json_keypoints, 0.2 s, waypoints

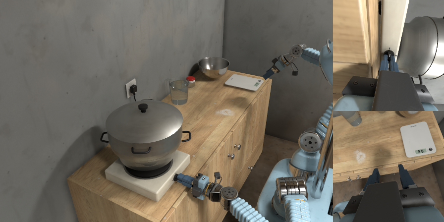R 376 -404 913, 64 0 -76, -1 -100 -1, 56. L 476 423 754, 100 -1 1, -2 -8 100, 8. Camera -56 1297 1735, 47 -71 -53, -85 -53 -5
{"right": {"points": [299.1, -403.7, 1004.6, 376.7, -365.6, 913.1, 376.1, -441.6, 912.5]}, "left": {"points": [356.5, 424.6, 752.5, 476.3, 421.7, 768.1, 476.7, 424.0, 740.4]}}

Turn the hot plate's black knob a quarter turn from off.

{"right": {"points": [299.5, -402.9, 1005.1, 377.0, -365.0, 913.4, 376.4, -441.0, 913.0]}, "left": {"points": [355.7, 429.3, 747.9, 475.6, 429.8, 758.8, 475.7, 429.8, 738.8]}}
